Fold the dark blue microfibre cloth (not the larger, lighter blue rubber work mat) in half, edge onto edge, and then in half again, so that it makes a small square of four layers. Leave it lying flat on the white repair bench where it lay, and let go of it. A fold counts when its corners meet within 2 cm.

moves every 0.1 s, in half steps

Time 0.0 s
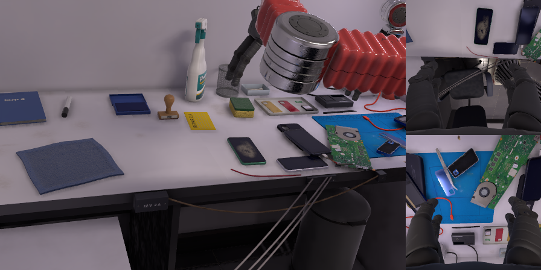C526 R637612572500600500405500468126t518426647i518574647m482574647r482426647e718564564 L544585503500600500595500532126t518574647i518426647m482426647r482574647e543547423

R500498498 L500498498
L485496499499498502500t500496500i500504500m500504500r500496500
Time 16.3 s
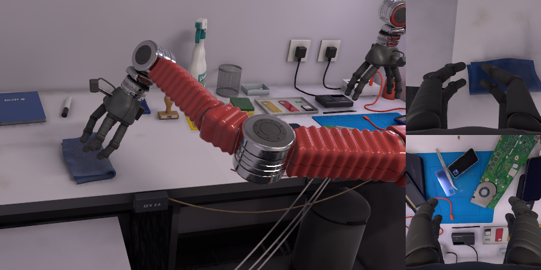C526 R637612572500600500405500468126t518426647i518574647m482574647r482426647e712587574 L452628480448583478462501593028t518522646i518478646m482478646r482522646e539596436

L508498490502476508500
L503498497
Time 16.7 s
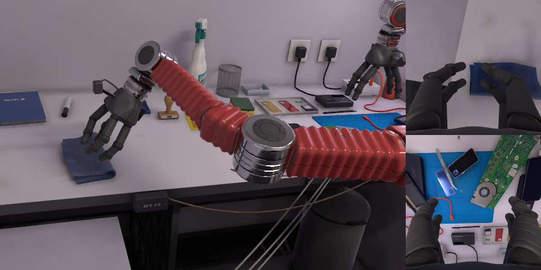C526 R637612572500600500405500468126t518426647i518574647m482574647r482426647e712587574 L453628479448582474456500590028t518522646i518478646m482478646r482522646e539596436

hold
L488508503500502500500
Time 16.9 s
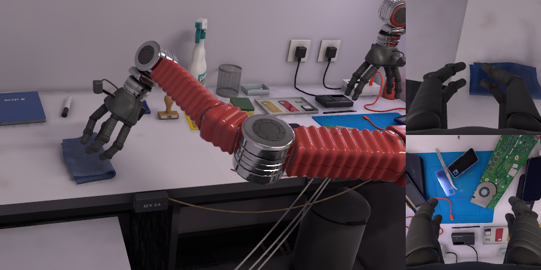C526 R637612572500600500405500468126t518426647i518574647m482574647r482426647e712587574 L453628479448582474456500590028t518522646i518478646m482478646r482522646e539596436

L476522510500504500500
L468540514500504500500
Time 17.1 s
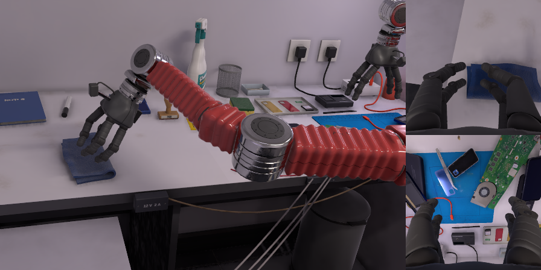C526 R637612572500600500405500468126t518426647i518574647m482574647r482426647e712587574 L450631481448582475457500590028t518522646i518478646m482478646r482522646e539597438

L472552513500504500500
L483548506
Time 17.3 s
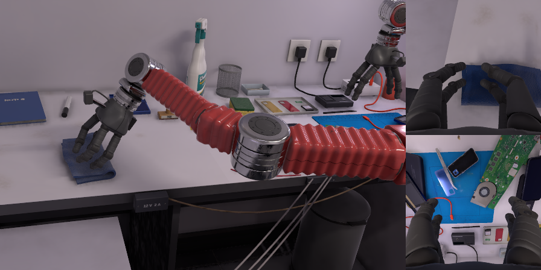C526 R637613572500600500405500468126t518426647i518574647m482574647r482426647e712587574 L447637482448582475458501591028t518522646i518478646m482478646r482522646e538597441

L494538501
L500524500
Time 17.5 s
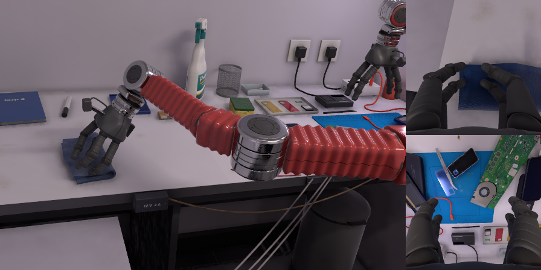C526 R637612572500600500405500468126t518426647i518574647m482574647r482426647e712587574 L446640482448582475458500591028t518522646i518478646m482478646r482522646e538598442

L501518498
L500508498
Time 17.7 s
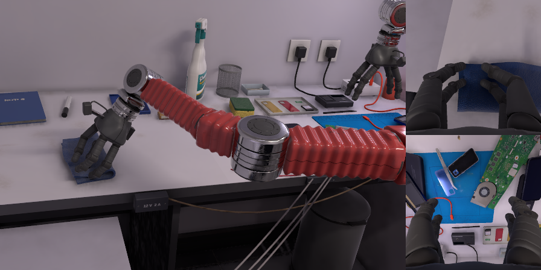C526 R637612572500600500405500468126t518426647i518574647m482574647r482426647e712587574 L446642482447581476458500591028t518522646i518478646m482478646r482522646e538599441

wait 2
Lt500499500i500501500m500501500
Lt500496500i500505500m500505500r500496500
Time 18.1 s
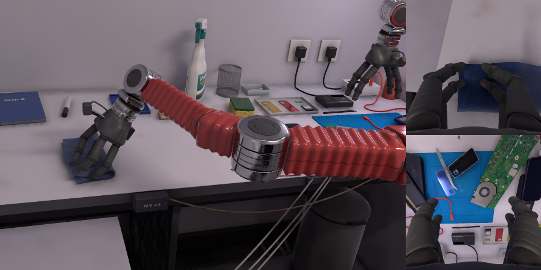C526 R637612572500600500405500468126t518426647i518574647m482574647r482426647e712587574 L446642482447582476458500591027t518522646i518478646m482478646r482522646e538599441

Lt500496500
Lt500496500i500505500
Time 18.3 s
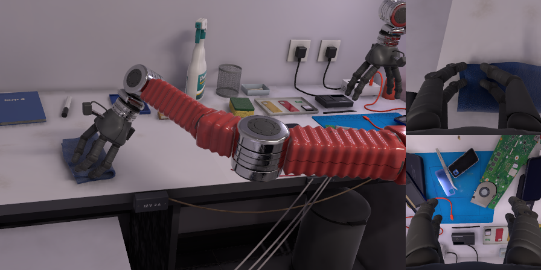C526 R637612572500600500405500468126t518426647i518574647m482574647r482426647e712587574 L446642482447582476458500591021t518519646i518481646m482481646r482521646e538599441

Lt500496500i500505500m500505500r500496500
Lt500496500i500505500m500505500
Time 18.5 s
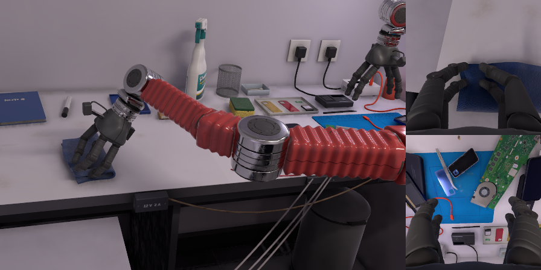C526 R637612572500600500405500468126t518426647i518574647m482574647r482426647e712587574 L446642482447582476458500591017t518517646i518484646m482483646r482520646e538599441

Lt500496500i500505500m500505500r500496500
Lt500496500i500505500m500505500
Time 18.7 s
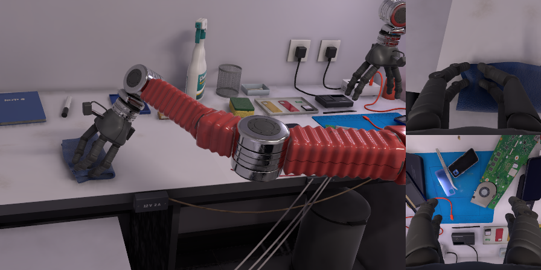C526 R637612572500600500405500468126t518426647i518574647m482574647r482426647e712587574 L446642482447582476458500591011t518514646i518487647m482485647r482519646e538599441

Lt500496500i500505500m500505500r500496500
Lt500496500i500505500m500505500r500496500
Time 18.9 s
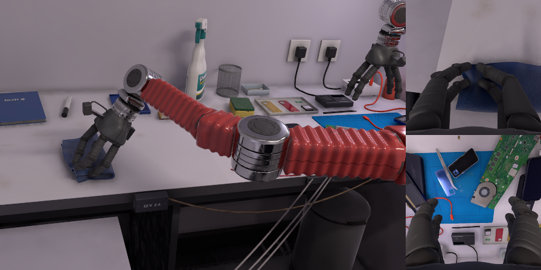C526 R637612572500600500405500468126t518426647i518574647m482574647r482426647e712587574 L446642482447582476458500591006t518511646i518490647m482487647r482518646e538599441

Lt500496500i500505500m500506500r500496500
Lt500496500i500505500m500506499r500495500
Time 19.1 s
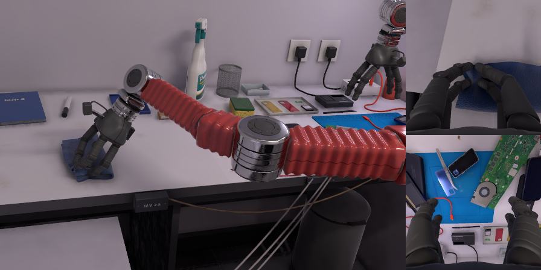C526 R637612572500600500405500468126t518426647i518574647m482574647r482426647e712587574 L446642482447582476458500591001t518509646i518492647m482489647r482517646e538599441

Lt500496500i500505500m500506499
Lt500496500i500506500m500506499r500495500
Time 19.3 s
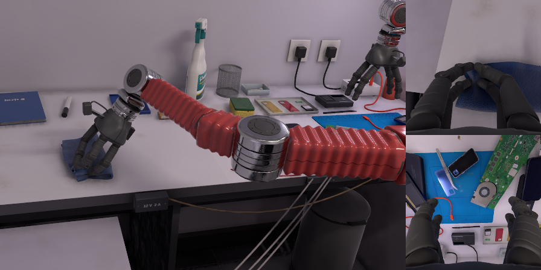C526 R637612572500600500405500468126t518426647i518574647m482574647r482426647e712587574 L446642482447582476458500591000t518507647i518494647m482491647r482516647e538599441

Lt500495500m500506500r500499500
Lt500494500i500506499m500507500
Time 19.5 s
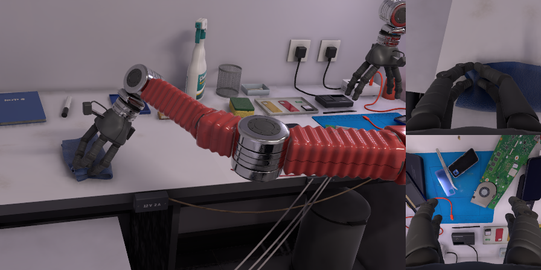C526 R637612572500600500405500468126t518426647i518574647m482574647r482426647e712587574 L447642482447582476458500591000t518507648i518494648m482492648r482516647e538599441

Lt500493499m500508499
Lt500487493i500520490m500517491r500483493
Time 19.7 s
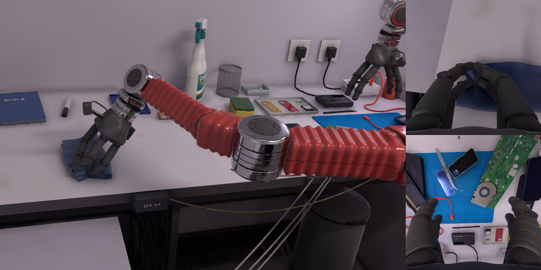C526 R637612572500600500405500468126t518426647i518574647m482574647r482426647e712587574 L447642482447582476458500591000t518506649i518494649m482494648r482517647e538599441

Lt500477486i500534478m500531480r500467484
Lt500470479i500544466m500539469r500457474
L500500498t500471481i500543467m500538471r500459475
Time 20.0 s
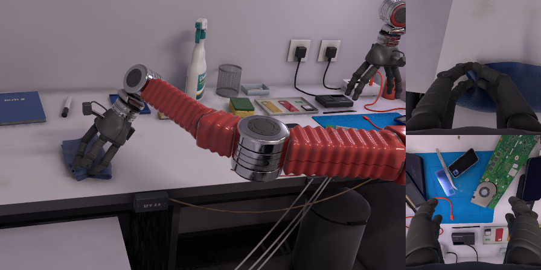C526 R637612572500600500405500468126t518426647i518574647m482574647r482426647e712587574 L446642482447582476458500591000t519504647i518494648m482497647r482515646e538599441

L500486500
L499470504
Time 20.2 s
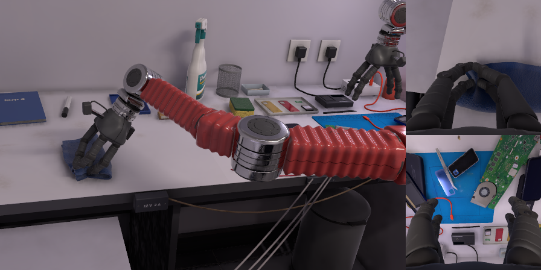C526 R637613572500600500405500468126t518426647i518574647m482574647r482426647e712587574 L446641482448582476458500591000t519503647i518494648m482497647r482515646e538599442

L493452514e497484523
L489444525
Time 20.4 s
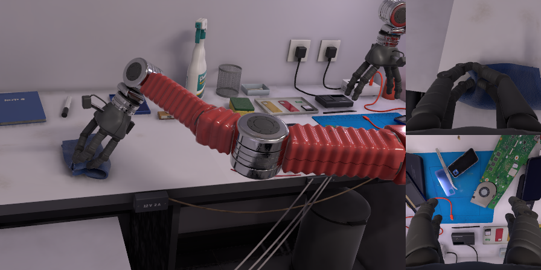C526 R637612572500600500405500468126t518426647i518574647m482574647r482426647e712587574 L446639483448582476458500591000t519503647i518494648m482497647r482515646e538597444

L484448539
L480464546
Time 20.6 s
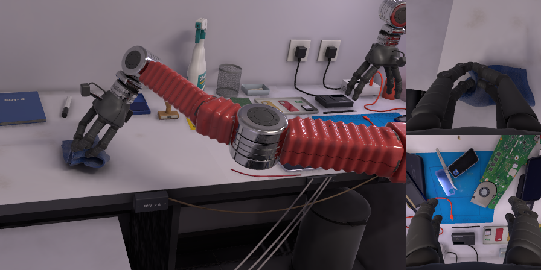C526 R637612572500600500405500468126t518426647i518574647m482574647r482426647e712587574 L444632487448582476458500591000t519503647i518494648m482497647r482515646e538595450

L479476544
L484486537
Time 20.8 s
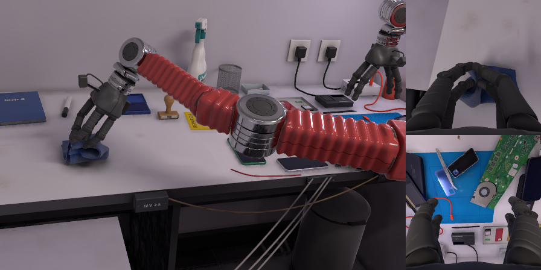C526 R637612572500600500405500468126t518426647i518574647m482574647r482426647e712587574 L442630492448582476458500591000t519503647i518494648m482497647r482515646e538594458

L490492521
hold
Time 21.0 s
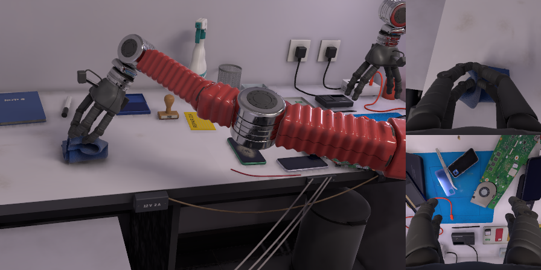C526 R637612572500600500405500468126t518426647i518574647m482574647r482426647e712587574 L441629495448582476458500591000t519503647i518494648m482497647r482515646e538593463

hold
hold
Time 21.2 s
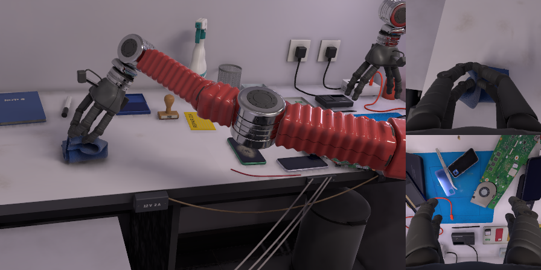C526 R637612572500600500405500468126t518426647i518574647m482574647r482426647e712587574 L441629495448582476458500591000t519503647i518494648m482497647r482515646e538593463

hold
hold
hold
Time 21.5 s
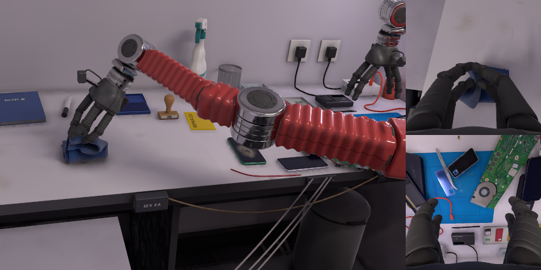C526 R637612572500600500405500468126t518426647i518574647m482574647r482426647e712587574 L441629495448582476458500591000t519503647i518494648m482497647r482515646e538593463

L493502516503504503500
L485508532506506507500
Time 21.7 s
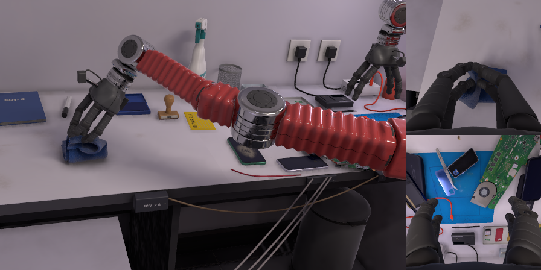C526 R637612572500600500405500468126t518426647i518574647m482574647r482426647e712587574 L440630497446581478460499592000t519503647i518494648m482497647r482515646e539593464

L481518543507508511500
L483524541507508511500
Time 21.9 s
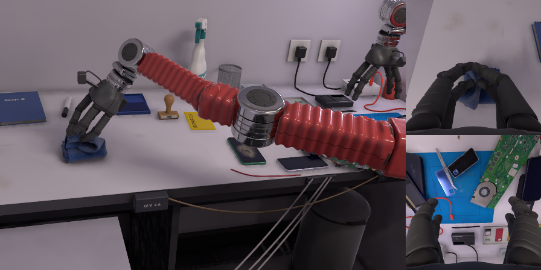C526 R637613572500600500405500468126t518426647i518574647m482574647r482426647e712587574 L437632502442579481463495593000t519503647i518494648m482497647r482515646e539594467

L488526529504506509500
L493522516504504507500
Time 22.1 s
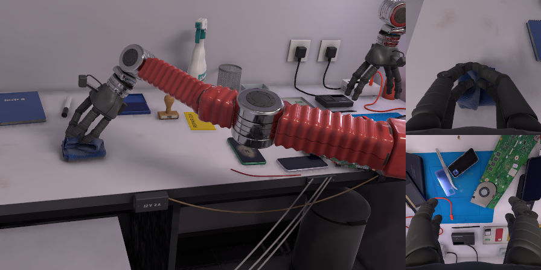C526 R637612572500600500405500468126t518426647i518574647m482574647r482426647e712587574 L436635505440578483464493593000t519503647i518494648m482497647r482515646e539595469

L497512507
L498504500
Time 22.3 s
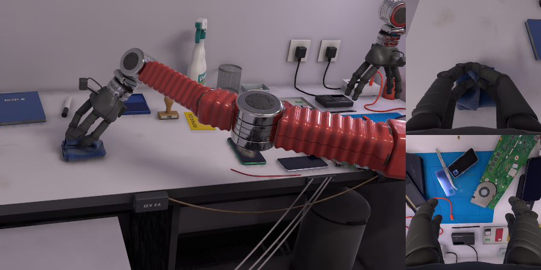C526 R637612572500600500405500468126t518426647i518574647m482574647r482426647e712587574 L436636506439577484465492593000t519503647i518494648m482497647r482515646e539597468

hold
hold
hold
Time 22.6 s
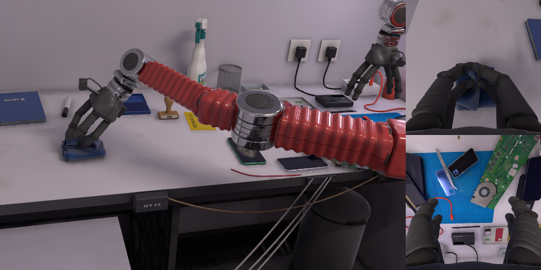C526 R637612572500600500405500468126t518426647i518574647m482574647r482426647e712587574 L436637506439577484465492593000t519503647i518494648m482497647r482515646e539597468

hold
hold
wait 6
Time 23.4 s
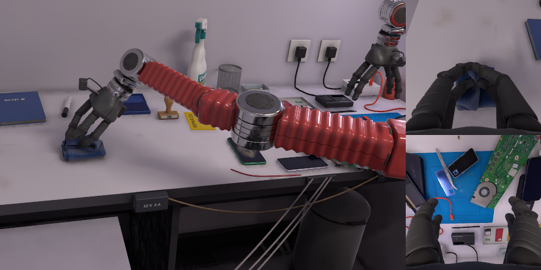C526 R637612572500600500405500468126t518426647i518574647m482574647r482426647e712587574 L436637506439577484465492593000t519503647i518494648m482497647r482515646e539597468

hold
hold
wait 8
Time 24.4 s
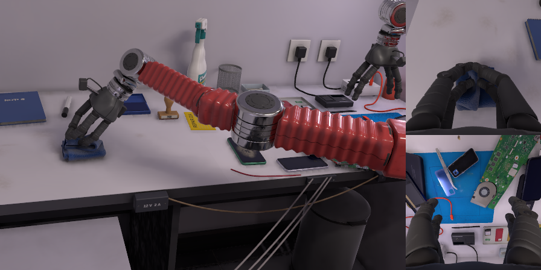C526 R637612572500600500405500468126t518426647i518574647m482574647r482426647e712587574 L436637506439577484465492593000t519503647i518494648m482497647r482515646e539597468

hold
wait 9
L501496498t500473482i500542468m500537472r500460476
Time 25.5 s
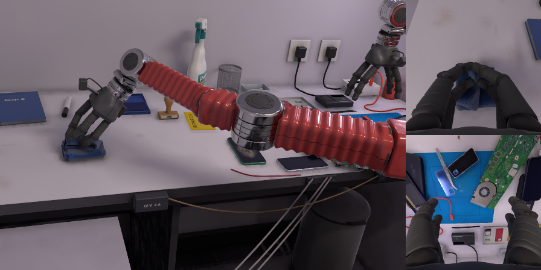C526 R637612572500600500405500468126t518426647i518574647m482574647r482426647e712587574 L436637506439577484465492593000t519503647i518494648m482497647r482515646e539597468

L500494498t500482488i500531479m500526482r500470484
L500494500t500502497i500505493m500502495r500490495
